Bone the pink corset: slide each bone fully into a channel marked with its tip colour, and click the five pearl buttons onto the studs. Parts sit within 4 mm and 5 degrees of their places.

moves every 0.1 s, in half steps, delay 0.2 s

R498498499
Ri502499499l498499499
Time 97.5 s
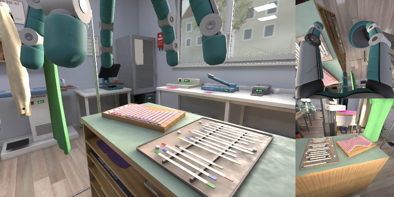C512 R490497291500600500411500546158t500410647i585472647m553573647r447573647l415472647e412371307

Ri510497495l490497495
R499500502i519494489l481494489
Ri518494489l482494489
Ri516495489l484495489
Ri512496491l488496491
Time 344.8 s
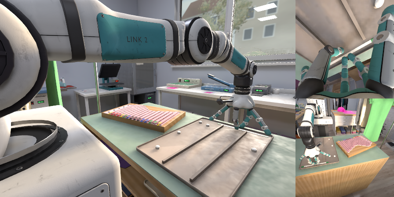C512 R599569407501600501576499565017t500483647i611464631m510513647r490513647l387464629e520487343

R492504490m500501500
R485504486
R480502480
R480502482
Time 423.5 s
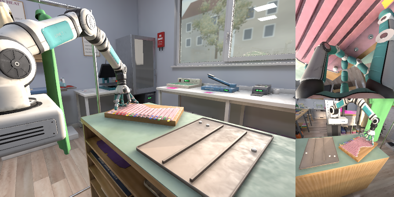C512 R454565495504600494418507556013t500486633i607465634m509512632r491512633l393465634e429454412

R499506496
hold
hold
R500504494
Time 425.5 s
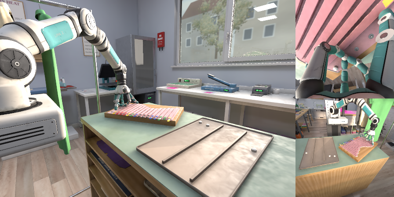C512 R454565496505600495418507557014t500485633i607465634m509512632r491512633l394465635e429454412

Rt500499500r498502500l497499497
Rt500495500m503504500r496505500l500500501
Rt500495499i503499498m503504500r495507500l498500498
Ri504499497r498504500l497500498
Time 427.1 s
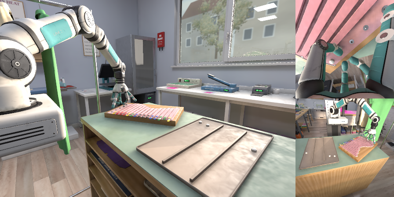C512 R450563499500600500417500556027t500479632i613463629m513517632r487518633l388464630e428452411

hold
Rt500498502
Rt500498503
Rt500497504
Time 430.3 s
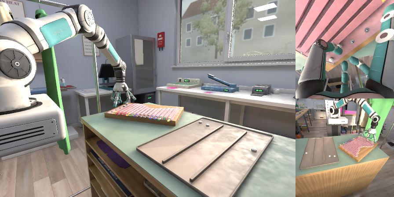C512 R450561498499600500411500545028t500478633i613463629m513517632r487518633l388463629e428451410

R503498495502476501500
R503498495502478501500
R503498495499478502500
R503498495499476502500
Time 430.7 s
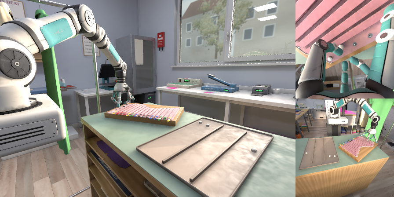C512 R451561498499600500404499528028t500478633i613463629m513517632r487518633l388463629e429450410

R503498495499476502500
R502498494500478500500
R502498494500478500500
R502498494499476502500
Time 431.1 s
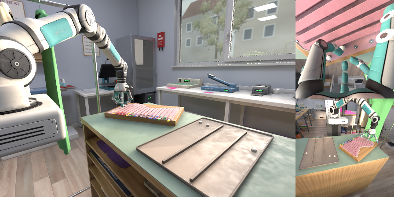C512 R452561497497600499401497511028t500478633i613463629m513517632r487518633l388463629e429451410

R503498495499476502500
R503498495499478502500
R503498495500478500500
R503498495500476500500
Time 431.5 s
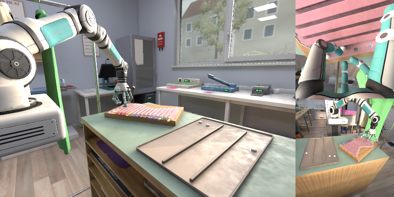C512 R452561496497600498400497494028t500478633i613463629m513517632r487518633l388463629e430451410

R502498494499476502500
R503498495499478502500
R503498495499478502500
R502498494500478500500
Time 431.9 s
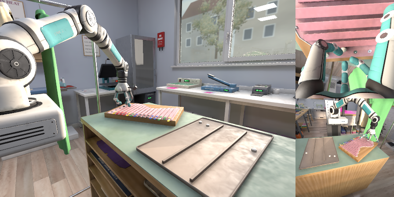C512 R453561496496600497403496477028t500478633i613463629m513517632r487518633l388463629e430452410

R501498496500480500500
R501496496500486500500
hold
hold
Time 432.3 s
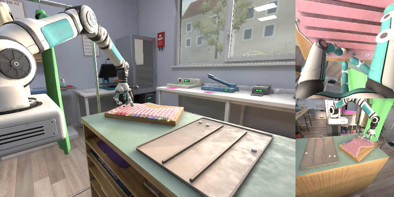C512 R453561495496600496407495463028t500478633i613463629m513517632r487518633l388463629e430452410

hold
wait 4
R505506497
R509512496
R507514496
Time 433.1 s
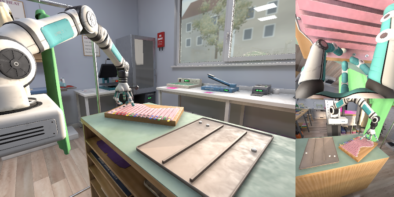C512 R454561495496600496408495462028t500478633i613463629m513517632r487518633l388463629e431452410

R503510497
R499506496
R497502495
R493498494
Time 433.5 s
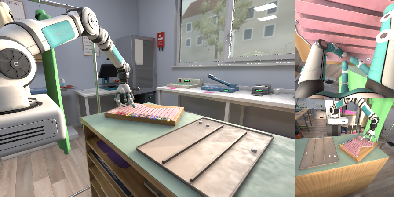C512 R455564495496600496408495462028t500478633i613463629m513517632r487518633l388463629e431453411

R489498493
R487496493
R487496493
R486498492
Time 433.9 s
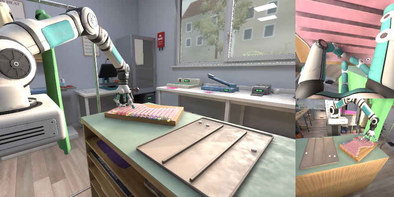C512 R453565494496600496408495462028t500478633i613463629m513517632r487518633l388463629e430452410

R486500492
R487498493
R490498491
R490498491
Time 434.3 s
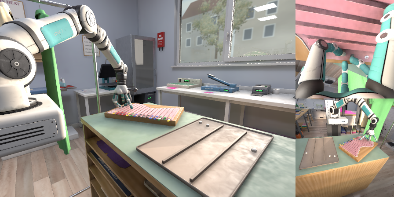C512 R450565493496600496408495462028t500478633i613463629m513517632r487518633l388463629e429451410

R491498494
R495496497
hold
R501494498
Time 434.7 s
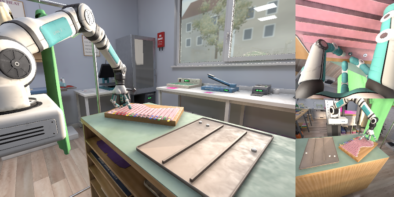C512 R449565492496600496408495462028t500478633i613463629m513517632r487518633l388463629e428450410

R502490499
R504484499
R504480499
hold
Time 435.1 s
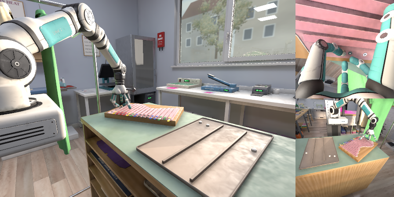C512 R449564493496600496408495462028t500478633i613463629m513517632r487518633l388463629e428449409

hold
R501498496
hold
hold
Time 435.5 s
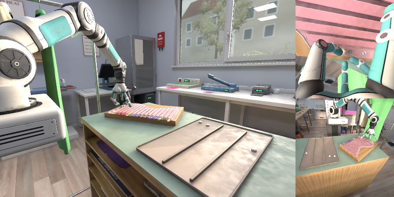C512 R449562493496600496408495462028t500478633i613463629m513517632r487518633l388463629e428449409

hold
R500486500500506500500
R500476500500514500500t500501499i498501501m499499499r500499499l501501501
R499478502502524499500t500501500i501500500m499499500r501499500l499500500
R498486501502532499500t500501500i501500500
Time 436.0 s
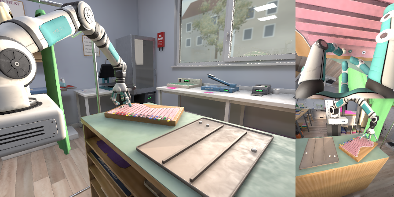C512 R449559493496600496406495466027t500478633i612463630m513517632r487518632l388463630e428448408

R497490503502536499500t500501500i499500501l502500502
R499492504501536498500t500501500i500500501l501500500
R499494504501536496500r500499500
R499494504501536496500i501500499m499499500l500500499
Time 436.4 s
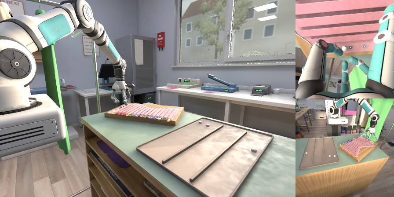C512 R449558494497600498401497490025t500480632i610464632m512516632r488517632l389464631e428447408

R497492503502538499500i502500498l497499497
R497492503501538498500r501499500
R497492503501536498500l494498494
R499494504501532498500l496499496
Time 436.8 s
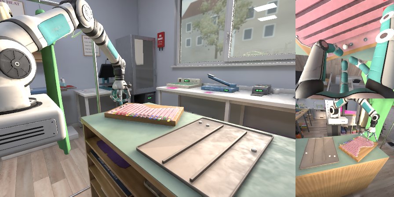C512 R449557496498600500402499518024t500480632i612464630m511515632r488516632l391464633e427447408

R499494502501526498500
R498496499501518498500l496499496
Rl496499496
R501498496500502500500
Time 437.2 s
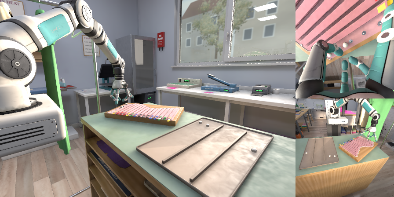C512 R449556497500600500407500537023t500480633i613464629m511515632r489516632l391464632e427447408

R501498496
hold
hold
hold
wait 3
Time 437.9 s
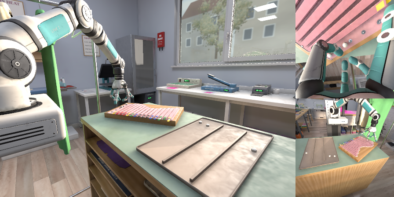C512 R449556497500600500408500538023t500480633i613464629m511515632r489516632l390464632e427447408

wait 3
R503510490499500496500
R506524483498500491500
R507536481496500491500
R506538483498500493500
R503536488499500496500
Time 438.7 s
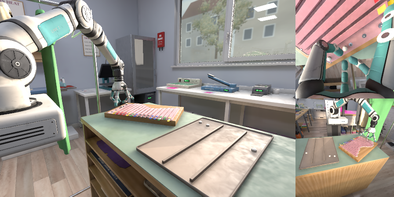C512 R450561494504600498408505538023t500480633i613464629m511515632r489516632l390464632e426448409

R502526494
R501512496
hold
Rt500499502
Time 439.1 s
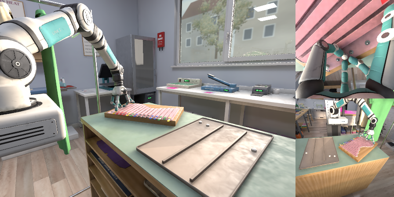C512 R451566493506600498408507538022t500481631i613464629m511515632r489516632l390464632e426450410

hold
R499502498t500499502m499499500r501499500l497499497
Rt500503502m497496500r503496500
hold
Rt500503501m497496500r503496500
Rt500501501m497496500r503496500
Rt500498501m501500500r503496500
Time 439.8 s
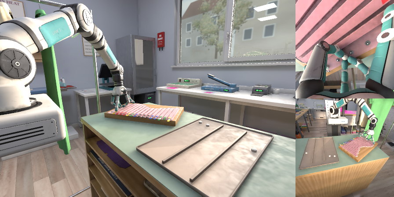C512 R450566493507600498408507538014t500485632i613464629m509512633r491512633l390464632e426450410

Rt500501500i499500501m499499499r501499499l498499498
R501502496t500502499i495501504m499499498r501499498l501500500
Ri494502505m498498498r500500498l502501502
Rt500502499i494502505r501499498l503501502
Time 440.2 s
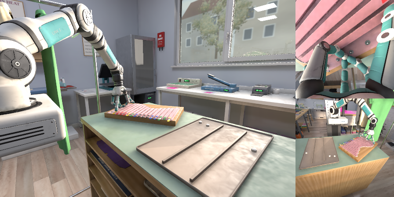C512 R450566493506600498408507538012t500485632i612464630m508511633r492511633l391465633e426450410

Ri494502505l502501501
R501500496500500500500
Ri494502505r501498499l505502504
Ri494502505l506502504
